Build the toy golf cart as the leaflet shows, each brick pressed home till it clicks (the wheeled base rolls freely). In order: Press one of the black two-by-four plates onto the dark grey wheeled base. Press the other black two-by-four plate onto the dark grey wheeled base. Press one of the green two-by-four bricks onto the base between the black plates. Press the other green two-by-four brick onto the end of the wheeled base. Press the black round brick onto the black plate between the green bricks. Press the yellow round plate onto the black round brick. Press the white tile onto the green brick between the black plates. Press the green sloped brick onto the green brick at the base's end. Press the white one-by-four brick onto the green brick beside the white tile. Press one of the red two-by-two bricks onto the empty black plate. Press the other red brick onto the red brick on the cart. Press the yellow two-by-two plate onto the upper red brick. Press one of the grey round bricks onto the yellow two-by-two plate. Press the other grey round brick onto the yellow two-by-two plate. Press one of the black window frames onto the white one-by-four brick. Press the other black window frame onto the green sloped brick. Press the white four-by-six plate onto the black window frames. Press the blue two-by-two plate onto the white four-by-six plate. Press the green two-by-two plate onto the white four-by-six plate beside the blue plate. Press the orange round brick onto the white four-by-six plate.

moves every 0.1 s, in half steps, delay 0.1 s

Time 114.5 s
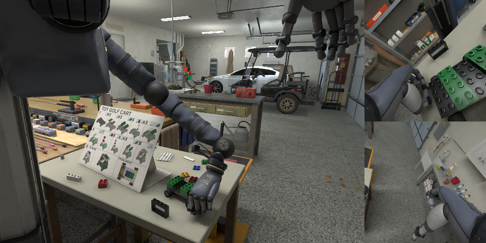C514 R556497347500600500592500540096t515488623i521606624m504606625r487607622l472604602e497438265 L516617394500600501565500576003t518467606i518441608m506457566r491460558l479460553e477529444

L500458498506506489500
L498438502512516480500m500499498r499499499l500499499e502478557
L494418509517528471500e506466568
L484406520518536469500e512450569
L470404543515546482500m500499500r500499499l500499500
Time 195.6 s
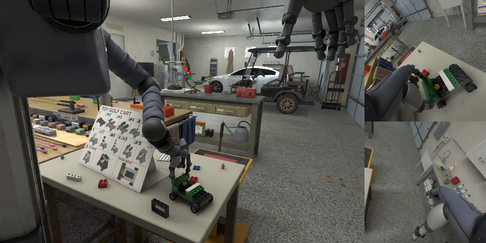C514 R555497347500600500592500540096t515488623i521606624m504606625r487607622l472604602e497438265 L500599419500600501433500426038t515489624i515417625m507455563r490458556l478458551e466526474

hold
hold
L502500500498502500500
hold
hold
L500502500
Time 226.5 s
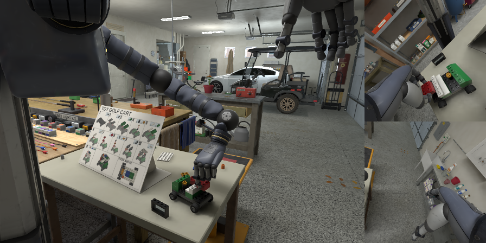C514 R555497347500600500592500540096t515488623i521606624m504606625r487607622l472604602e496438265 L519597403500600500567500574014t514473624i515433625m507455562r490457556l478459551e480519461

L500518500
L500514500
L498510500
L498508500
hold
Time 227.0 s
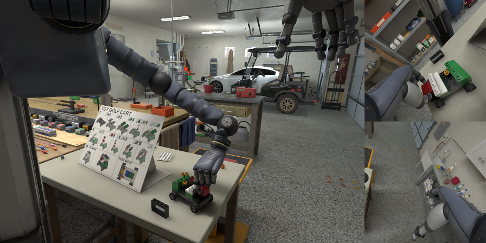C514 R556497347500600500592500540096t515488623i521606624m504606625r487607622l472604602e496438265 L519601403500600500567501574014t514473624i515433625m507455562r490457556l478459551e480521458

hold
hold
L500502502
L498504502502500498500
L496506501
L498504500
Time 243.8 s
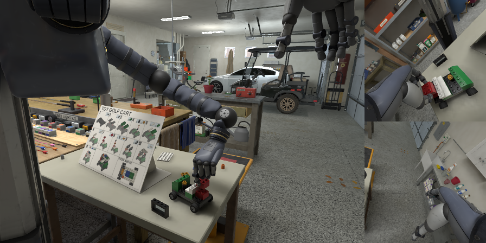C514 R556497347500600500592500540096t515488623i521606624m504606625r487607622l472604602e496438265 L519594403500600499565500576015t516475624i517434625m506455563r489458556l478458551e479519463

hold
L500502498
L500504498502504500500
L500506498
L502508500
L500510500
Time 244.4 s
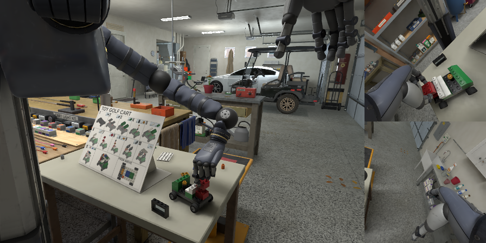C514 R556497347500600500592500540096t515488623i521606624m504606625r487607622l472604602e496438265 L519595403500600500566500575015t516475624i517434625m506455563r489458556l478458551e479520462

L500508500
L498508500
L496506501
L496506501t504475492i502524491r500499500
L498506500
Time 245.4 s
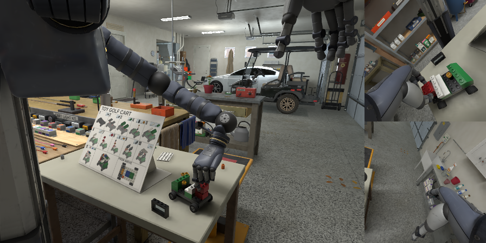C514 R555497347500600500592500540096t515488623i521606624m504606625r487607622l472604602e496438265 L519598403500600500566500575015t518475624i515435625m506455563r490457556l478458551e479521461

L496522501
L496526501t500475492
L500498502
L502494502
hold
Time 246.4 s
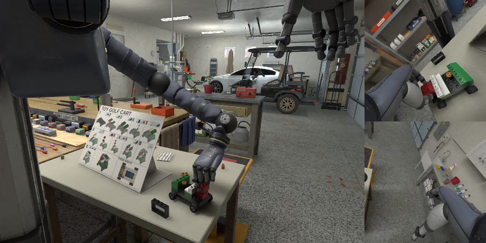C514 R555497347500600500592500540096t515488623i521606624m504606625r487607622l472604602e496438265 L519599403500600500566500575015t516475624i515435625m506455563r490457556l478458551e479522460

L500494502
hold
hold
hold
hold
L500498500
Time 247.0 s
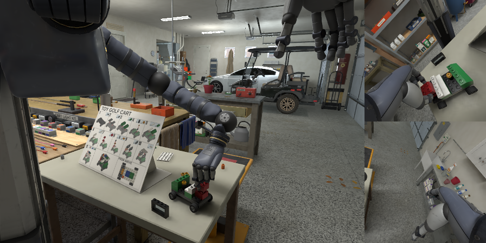C514 R555497347500600500592500540096t515488623i521606624m504606625r487607622l472604602e496438265 L518598403500600500566500575015t516475624i515435625m506455563r490457556l478458551e479521461

L500496500
Lt502475492i504524491
L498498502500508500500
L495500505498514500500
hold
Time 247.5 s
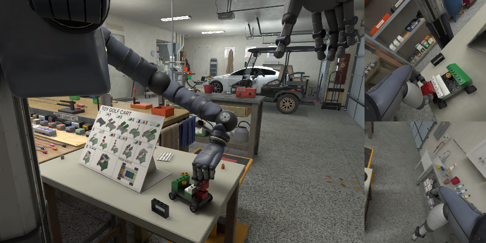C514 R555497347500600500592500540096t515488623i521606624m504606625r487607622l472604602e496438265 L518597403500600500569500572015t517476624i515435625m506455563r490457556l478458551e479521461

L498502502
hold
hold
hold
hold
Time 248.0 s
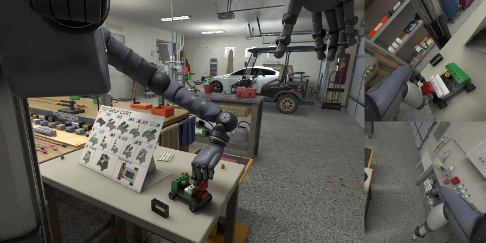C514 R556497347500600500592500540096t515488623i521606624m504606625r487607622l472604602e496438265 L518597404500600499571500571015t517476624i515435625m506455563r490457556l478458551e479521461

hold
L500500500502502500500
Lt503475492
L500502502
L497504504
L498506502
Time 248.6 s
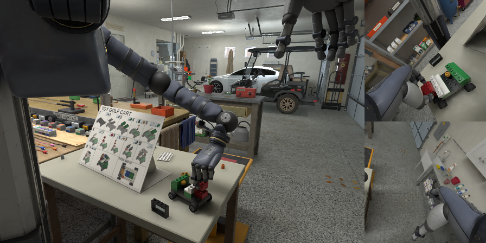C514 R556497347500600500592500540096t515488623i521606624m504606625r487607622l472604602e496438265 L518597404500600500571500570015t518475624i515435625m506455563r490457556l478458551e479521460

L498506500
L498506500
L498508500
L500510500
L500512500
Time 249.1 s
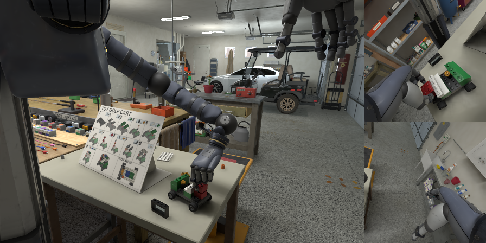C514 R556497347500600500592500540096t515488623i521606624m504606625r487607622l472604602e496438265 L517599404500600500571500570015t518476624i515435625m506455563r490457556l478458551e479522460

L498516502
L496520501
L495524503
L502500502t500474492
hold
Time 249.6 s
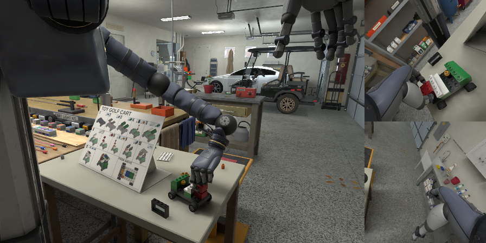C514 R555497347500600500592500540096t515488623i521606624m504606625r487607622l472604602e496438265 L517600404500600500571500570016t518476624i515436624m506455563r490457556l478458551e479522459

L502500500
hold
hold
hold
L498496502
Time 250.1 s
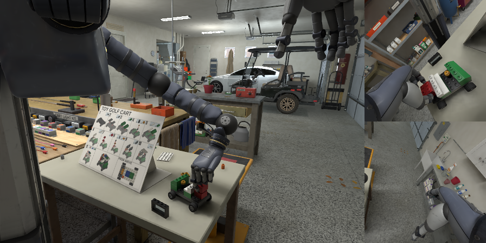C514 R555497347500600500592500540096t515488623i521606624m504606625r487607622l472604602e496438265 L517600404500600500571500570016t517476624i515436625m506455563r490457556l478458551e479522459

L500494502
hold
L500498500
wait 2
L500496500
L500494500
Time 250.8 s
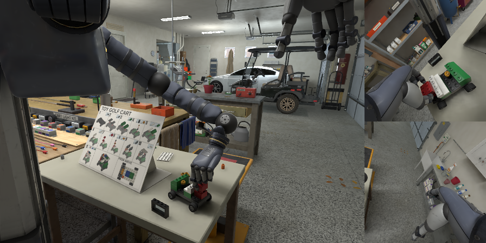C514 R555497347500600500592500540096t515488623i521606624m504606625r487607622l472604602e496438265 L517599404500600500571500570016t517476624i515435625m506455563r490457556l478458551e479522460

L500494500
L500496500
L498498502
L497498504500502500500
hold
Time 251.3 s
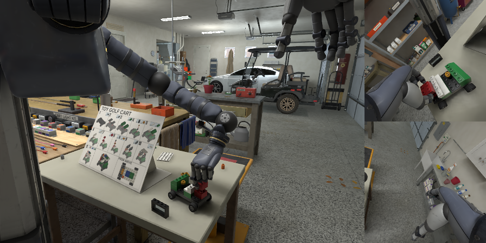C514 R556497347500600500592500540096t515488623i521606624m504606625r487607622l472604602e496438265 L517598404500600500571500570016t517476624i515435625m506455563r490457556l478458551e479521461

hold
hold
L500502500t502474492
hold
L498504500498500500500
L498506502
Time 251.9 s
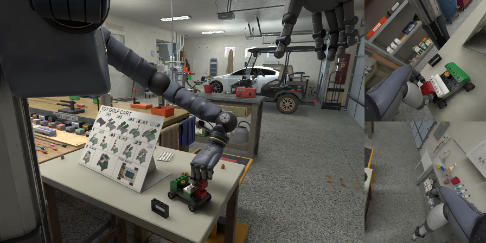C514 R556497347500600500592500540096t515488623i521606624m504606625r487607622l472604602e496438265 L517598404500600500572500569015t517476624i515435625m506455563r490457556l478458551e479521461

L498506502
L498504500
L498506500
L498508500
L500510500
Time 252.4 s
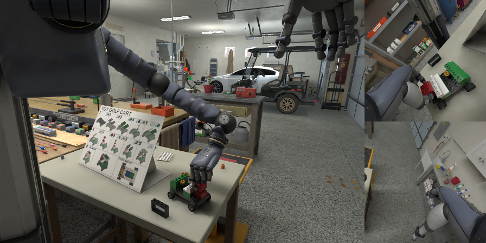C514 R556497347500600500592500540096t515488623i521606624m504606625r487607622l472604602e496438265 L517599405500600499572500569015t517476624i515435625m506455563r490457556l478458551e478522461

L500510500
L498514500
L496518501
L496518501
L496520501
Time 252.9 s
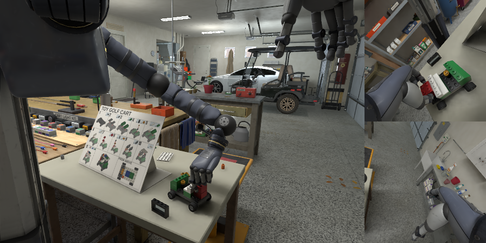C514 R555497347500600500592500540096t515488623i521606624m504606625r487607622l472604602e496438265 L517601404501600499572500569015t517476624i515436625m506455563r490457556l478458551e478523460

L496524501
L500500502t500474492i504523492
hold
hold
hold
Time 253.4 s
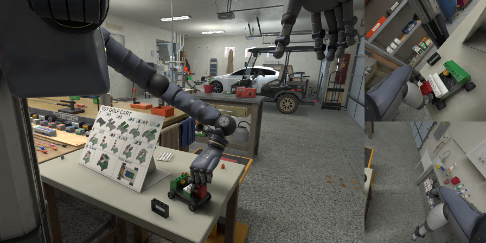C514 R555497347500600500592500540096t515488623i521606624m504606625r487607622l472604602e496438265 L517601404500600500572500569015t517475624i515435625m506455563r490457556l478458551e478523459

hold
hold
L498496502
L498494500
hold
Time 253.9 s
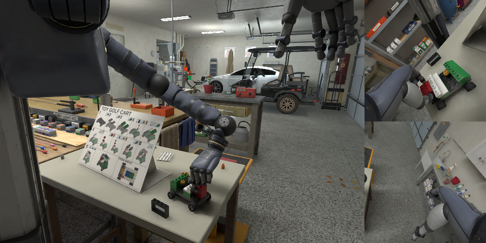C514 R555497347500600500592500540096t515488623i521606624m504606625r487607622l472604602e496438265 L517601404500600499572500570015t517475624i515435625m506455563r490457556l478458551e478523460

hold
hold
hold
Lt500487497i502513496
Lt501500500i500501500
Lt500501500i500499500
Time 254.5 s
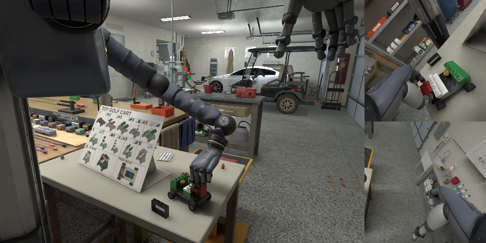C514 R555497347500600500592500540096t515488623i521606624m504606625r487607622l472604602e496438265 L517600404500600499572500570016t517476624i515435625m506455563r490457556l478458551e478523460

Lt500502500i500497500
Lt500503500i500496500
Lt499505500i500494500m500501503r500501502l500501501
Lt499503500m500500506r500500504l501503503
Lt499501500i500497500m500500506r500501504l500501504
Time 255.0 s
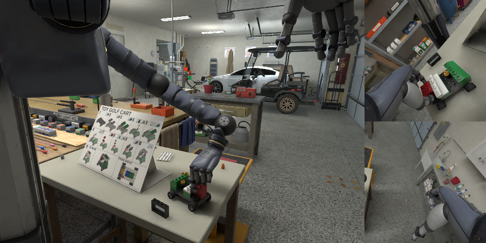C514 R556497347500600500592500540096t515488623i521606624m504606625r487607622l472604602e496438265 L517600404500600499572500569023t517480624i515429625m506456564r490457556l478458551e478523460

Lt499499500m500500506r501503504l501501503
Li500499500m500501505r500502504l500499504
Lm500500502r500501505l501501504
Lm500500502l501501504
Lm500500502
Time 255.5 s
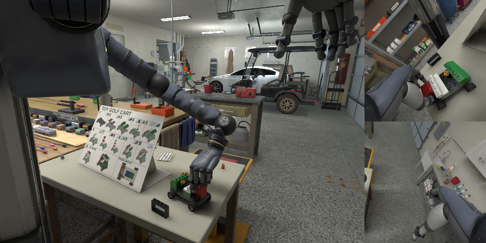C514 R556497347500600500592500540096t515488623i521606624m504606625r487607622l472604602e496438265 L517600404500600499572500569025t515481624i515426625m506457572r490460564l478460557e478523460

Lr500500501
L500492502
L500476502
L500472500
L500480500
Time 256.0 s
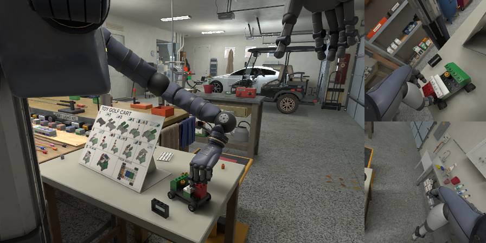C514 R556497347500600500592500540096t515488623i521606624m504606625r487607622l472604602e496438265 L517597404500600499572500569025t515481624i515426625m506457574r490460566l479461560e478522461

L500490500
hold
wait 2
Lt500503501i500495501
Lt500513502i500485502
Lt499523501i500476500
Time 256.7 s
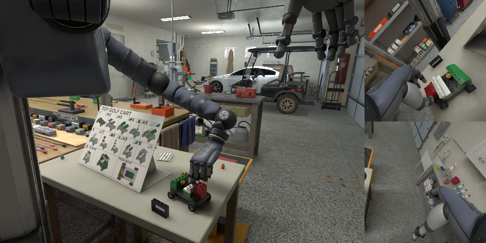C514 R556497347500600500592500540096t515488623i521606624m504606625r487607622l472604602e496438265 L517595404500600499572500569026t515481625i515424626m506457574r490460566l479461560e478521462

Lt500526498i501477497
Lt500518497i501485497
hold
hold
hold
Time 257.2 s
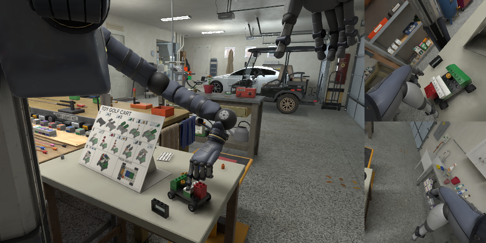C514 R556497347500600500592500540096t515488623i521606624m504606625r487607622l472604602e496438265 L517595404500600499572500569070t515511623i516396624m506457574r490460566l479461560e478521462

hold
hold
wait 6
L499486506500498500500t500488502i500513502
L496470513500496500500t500484500i499518498
L492462535500494500500t500485498i500515496
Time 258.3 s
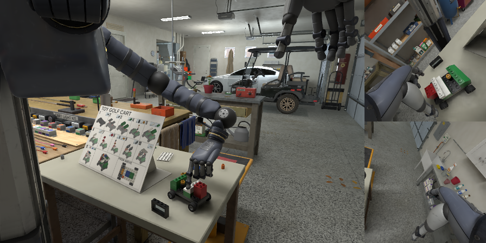C514 R556497347500600500592500540096t515488623i521606624m504606625r487607622l472604602e496438265 L517593405500600500571500570061t515505624i516403625m506457574r490460566l479461560e478521463

L488464557500490500500t500490492i500512485
L486474571500486500500t500488485i501511485e470480568
L483484576500486500500t500490486i501510489
L482494578500486500500t501489490i501508496
L483500576500486502500t500496496i500504499
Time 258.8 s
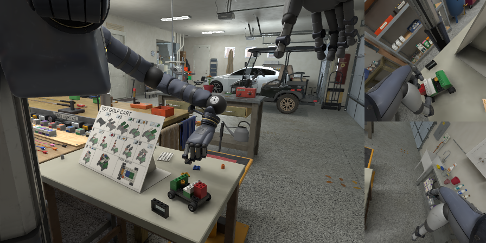C514 R556497347500600500592500540096t515488623i521606624m504606625r487607622l472604602e496438265 L513586422501600500563500578029t516484609i516425608m506457574r490460566l479461560e471516479

L483510574500486502500t501496499i501503500
L485518575500488500500t500499500i500501500
L485526573502488500500t500496499i500504499m500500498r500500498l500499498
L486536569502488500500t500499500i500501500m500499500r500499500l500499500e470498523
L487548561500488500500t501497499i501504499m500500499r500500499l500500499
